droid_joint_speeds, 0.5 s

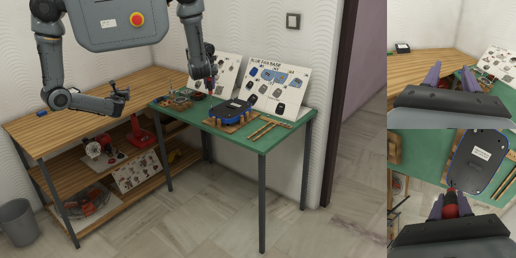R joints 6 4 2 86 69 -94 131, 412 -360 229, 0 0 -100, -38 -92 0, 30. L joints -5 18 -55 80 52 9 -155, 458 118 272, 99 -8 -6, -8 -100 0, 50. Torso joints 746. Base. Camera -1214 -107 933, 86 -7 -51, -14 -98 -11

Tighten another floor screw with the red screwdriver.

[0.01, -0.02, 0.02, -0.01, 0.05, 0.02, 0.59, 1.00, 0.00, 0.00, 0.00, 0.00, 0.00, 0.00, 0.00, 0.47, 0.000, 0.000, 0.000, 0.000]
